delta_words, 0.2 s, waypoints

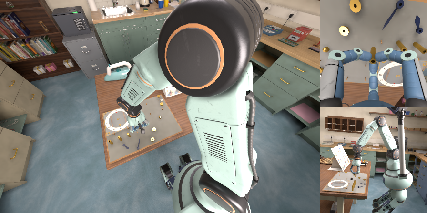R -124 589 270, 0 100 1, -100 0 2, 9, tips 0 -13 132, 10 6 132, -12 6 132. Base. Head -24 55. Camera 679, 0 82 57, 100 0 0

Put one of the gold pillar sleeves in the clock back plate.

R right 51 up 17 away 30 ccw 3 tipright 1 close 9t500504498i494496495m506497496 B500500500 E501500
